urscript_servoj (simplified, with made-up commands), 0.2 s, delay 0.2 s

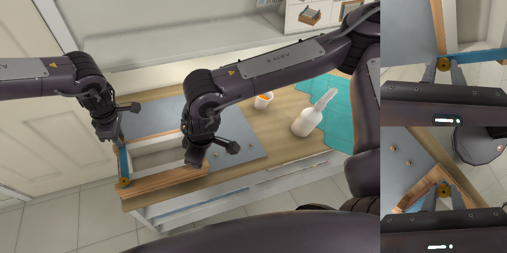R joints 101 36 -112 123 -72 -1 122, 364 -115 121, 0 0 -100, -81 59 0, 27. L joints 110 21 -127 92 -59 17 -121, 512 115 122, 0 0 -100, -98 20 0, 27. Torso joints 811. Base. Head -16 54. Camera 128 -20 652, 56 -16 -81, -28 -96 0
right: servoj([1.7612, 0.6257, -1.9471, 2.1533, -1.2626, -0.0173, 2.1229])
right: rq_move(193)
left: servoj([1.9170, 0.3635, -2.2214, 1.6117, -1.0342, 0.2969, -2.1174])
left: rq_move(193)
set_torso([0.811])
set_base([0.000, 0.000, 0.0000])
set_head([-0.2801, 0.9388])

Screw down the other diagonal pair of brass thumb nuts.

right: servoj([1.7670, 0.6283, -1.9462, 2.1566, -1.2649, -0.0137, 2.9633])
right: rq_move(167)
left: servoj([1.9819, 0.3237, -2.3147, 1.6312, -0.9432, 0.3505, -2.9000])
left: rq_move(167)
set_torso([0.808])
set_base([0.000, 0.000, 0.0001])
